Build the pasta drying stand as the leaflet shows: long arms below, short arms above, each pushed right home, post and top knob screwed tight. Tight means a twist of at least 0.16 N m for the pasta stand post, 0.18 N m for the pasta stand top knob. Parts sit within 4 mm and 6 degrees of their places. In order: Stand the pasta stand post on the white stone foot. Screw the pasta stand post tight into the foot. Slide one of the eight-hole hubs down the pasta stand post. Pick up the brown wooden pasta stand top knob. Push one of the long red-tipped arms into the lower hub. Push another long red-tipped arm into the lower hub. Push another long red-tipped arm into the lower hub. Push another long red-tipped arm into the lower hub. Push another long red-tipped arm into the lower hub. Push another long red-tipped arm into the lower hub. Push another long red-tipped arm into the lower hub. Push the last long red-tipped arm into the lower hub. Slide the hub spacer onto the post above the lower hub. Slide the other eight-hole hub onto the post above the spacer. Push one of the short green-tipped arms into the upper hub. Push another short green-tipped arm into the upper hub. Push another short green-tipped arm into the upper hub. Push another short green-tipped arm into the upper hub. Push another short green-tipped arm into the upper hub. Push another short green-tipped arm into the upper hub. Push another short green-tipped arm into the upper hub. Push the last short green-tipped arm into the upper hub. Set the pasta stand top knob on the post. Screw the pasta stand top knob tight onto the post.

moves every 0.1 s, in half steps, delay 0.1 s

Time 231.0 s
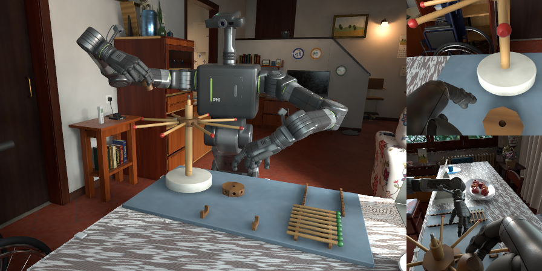C514 R450515503552576538567492426030t515525625i524570625m506569625r490543556l478542551e408512572 L538588482494590544600503506095t515509624i523399626m506398625r490460566l479461559e617547515

L451576547e466532497
L476552527498504496500
L491524514
hold
hold
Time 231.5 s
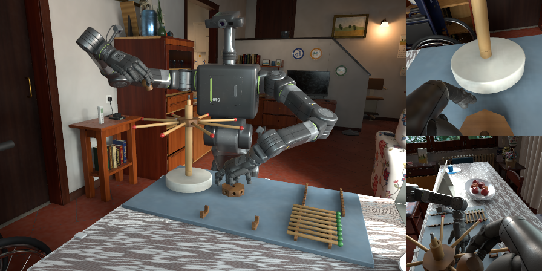C514 R450515503552576538567492426030t515525625i524570625m506569625r490543556l478542551e408512572 L529602490501590543600499498095t515509624i523399626m506398625r490460566l479461559e612552515

hold
hold
hold
L500498500
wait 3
L501512506499500502500
L501526510
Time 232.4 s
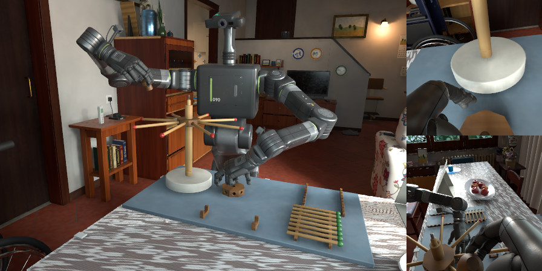C514 R450515503552576538567492426030t515525625i524570625m506569625r490543556l478542551e408512572 L529602490501591542600500499095t515509624i523399626m506398625r490460566l479461559e612552515

L502534511
L502530508
L501518506
hold
L501498503
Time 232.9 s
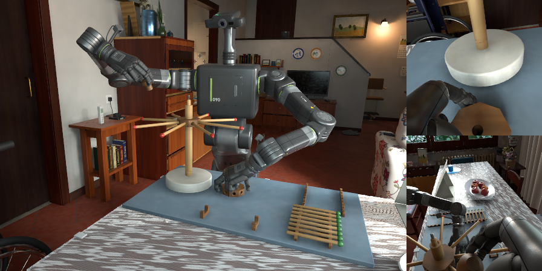C514 R450515503552576538567492426030t515525625i524570625m506569625r490543556l478542551e408512572 L529608491500591542600500499095t515509624i523399626m506398625r490460566l479461559e612555517

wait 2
Lt500493501i501501500m500505500
hold
Lt500494500m500505500
Lt500497500m500505500
Lt500497500i500492498m500505500
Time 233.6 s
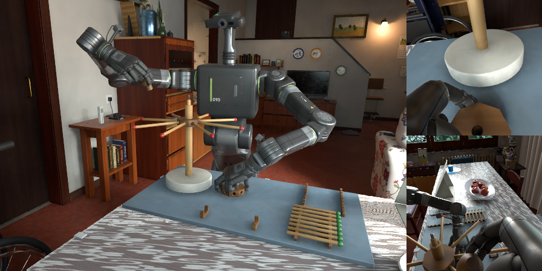C514 R450515503552576538567492426030t515525625i524570625m506569625r490543556l478542551e408512572 L529609491500591542600500499083t515501625i524404627m506403625r490460566l479461559e612555517

Lt500496500m500505500
Lt500499500m500505500
L502498501t500501500m501500500
Lt500495501i500502501m500503500r500500499
Lt500488501i500505502m500505500r500500497l500500498
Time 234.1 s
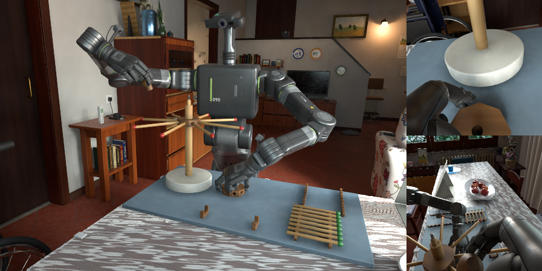C514 R450515503552576538567492426030t515525625i524570625m506569625r490543556l478542551e408512572 L529609491500591542600500499083t515500625i524397625m506407625r490460566l479461559e612555517

Lt500484501i500507502m500507500
Lt500487500m500508499r500500497l500500497
L502486501m500510499r500500497
L502466501l501499498
L507442497499498502500r499500497l501499498
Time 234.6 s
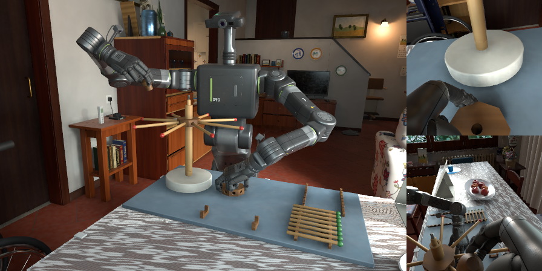C514 R450515503552576538567492426030t515525625i524570625m506569625r490543556l478542551e408512572 L529606491501591542600500499076t516496625i524403627m506407625r491460562l479460556e612554516

L516426494501494503500l500499498
L541414488501484506500t499490500r500500497l500500498
L571404481499470509500e587456527
L592400478498458515500r500499498l500499498e610450546
L599394478498452518500
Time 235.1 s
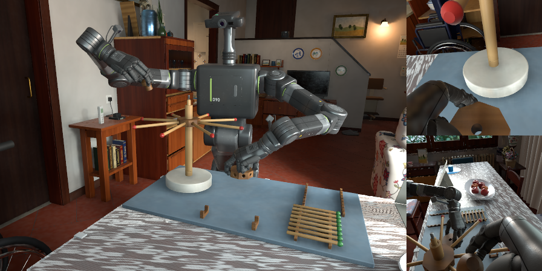C514 R450515503552576538567492426030t515525625i524570625m506569625r490543556l478542551e408512572 L540586487488591540598506517076t515496625i524403627m506407625r490460558l479459553e628545521

L591388484498448518500t499488500i499503500m500511499r500499498l500499498
L579380488500446519500
L558372494500444519500
L532368502501446517500t500488500i501500500m500512499r499498499
L500366512500452514500
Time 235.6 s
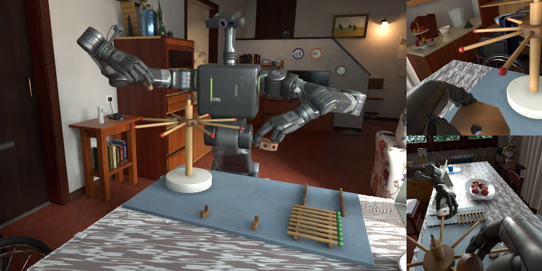C514 R451514503552576538567492426030t515525625i524570625m506569625r490543556l478542551e408512572 L556557484458587526579520558075t515496625i523405627m506407625r490458556l478458551e650532538

L465368521501460513500
L436380526504470509500e490472479
L414392531503480507500
L402406535503490502500
L390418539504498498500
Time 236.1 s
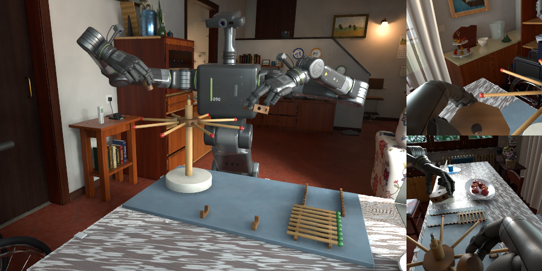C514 R450515503552576538567492426030t515525625i524570625m506569625r490543556l478542551e408512572 L541529490448584517562524575075t515496625i524404627m506407625r490457556l478458551e646525532

L384428540503506495500
L376436542503512492500e388462408
L372446544505520489500e374454415
L371456546504528486500e364450428
L370470548505536482500
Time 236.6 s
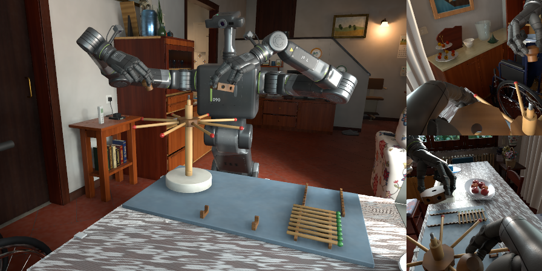C514 R450515503552576538567492426030t515525625i524570625m506569625r490543556l478542551e408512572 L511515500457587526572516567075t515496625i524404627m506407625r490457556l478458551e618516511

L371484551504544479500
L391504545504546479500
L424522534504540483500i499501500
L460528522502526489500
hold
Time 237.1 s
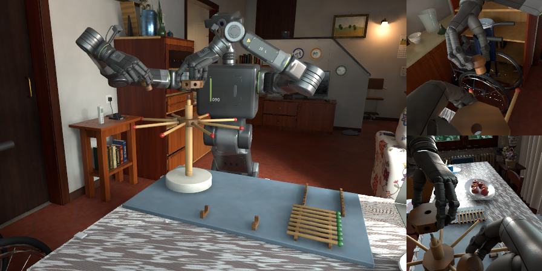C514 R450515503552576538567492426030t515525625i524570625m506569625r490543556l478542551e408512572 L488517509483590539592501540075t515496625i523404627m506407625r490457556l478458551e589511504

hold
hold
hold
L501508503499500502500
L501520503
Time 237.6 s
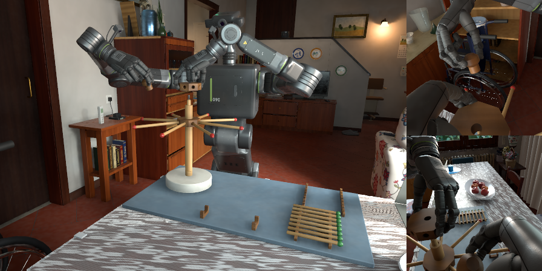C514 R450515503552576538567492426030t515525625i524570625m506569625r490543556l478542551e408512572 L488518509483590539592501539075t515496625i523404627m506407625r490457556l478458551e589512504

L502528504498500503500
L503528502
L503530502
L503530502
L502528501
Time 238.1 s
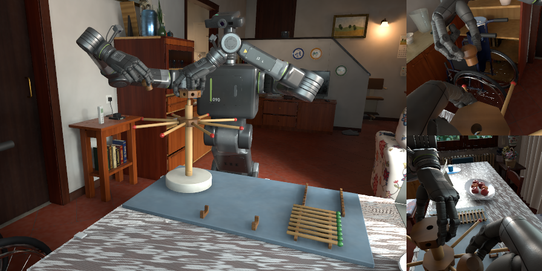C514 R450515503552576538567492426030t515525625i524570625m506569625r490543556l478542551e408512572 L488525510481591538592503539075t515496625i523404627m506407625r490457556l478458551e591517503

L502526501
L503524502
L503522502e509508501
L504514500
hold
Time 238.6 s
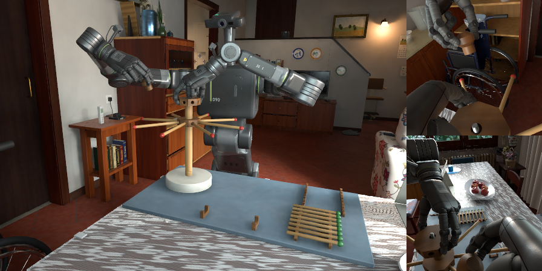C514 R450515503552576538567492426030t515525625i524570625m506569625r490543556l478542551e408512572 L488531510481591538592503539075t515495625i523404627m506407625r490457556l478458551e592520504

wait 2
Lt500494500m500506500
Lt499500500i500501500m500501500
Lt500501500i500499500m500499500
Lt500501500i500498500m500498500
Lt500502500i500497500m500498500
Lt500503500i500497499m500498500
Lt500509500i500495499m500495500r500501504l500501503
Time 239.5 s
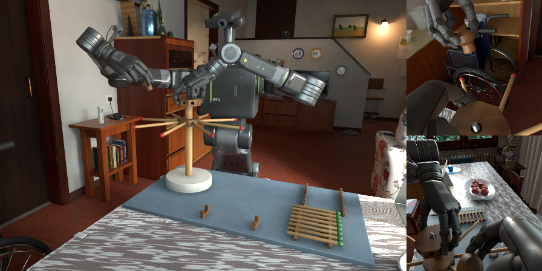C514 R450515503552576538567492426030t515525625i524570625m506569625r490543556l478542551e408512572 L488532510481591538592503539081t515499624i523401626m506404625r490457556l478458551e592520504

Li500495499
Li500493498r500502507l501502506
Li500496499
Li501500500r500500504l500500503
Li500503501r500500502l500500502
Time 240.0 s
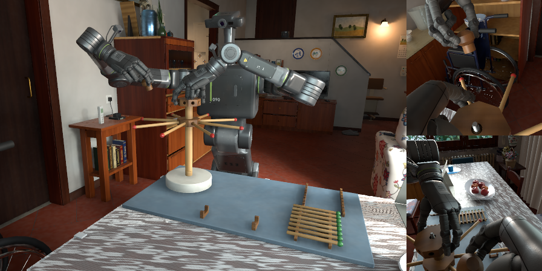C514 R450515503552576538567492426030t515525625i524570625m506569625r490543556l478542551e408512572 L488531510481591538592503539093t515507624i524398626m506400625r490459565l478460558e592520504

Li500504501r500500502l500500502
hold
L502488501r500500502
L502474501
L502456501
L503446502
L502442504
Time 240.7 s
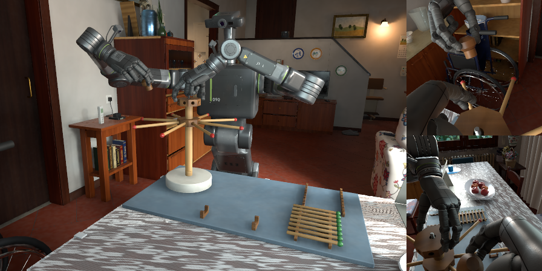C514 R450515503552576538567492426030t515525625i524570625m506569625r490543556l478542551e408512572 L488526509481591538592503539092t515507624i523400626m506400625r490459566l478460559e591516503

L503446502
L503460502
hold
hold
hold
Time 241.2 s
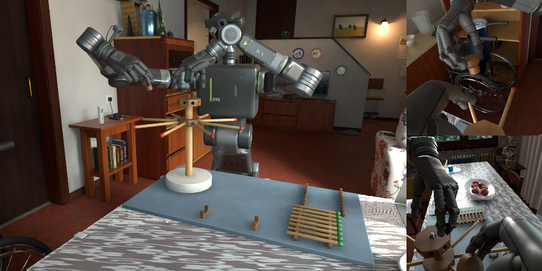C514 R450515503552576538567492426030t515525625i524570625m506569625r490543556l478542551e408512572 L488517510481591538592503539092t515507624i523400626m506400625r490459566l478460559e589512504

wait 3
L503498502
hold
hold
L503498502m500501500
Lt500502499i498498499m499514499
Lt500504499i495496499m498542484
Lt500505499i493495498m499552461
Lt500504499i494497499m501537454
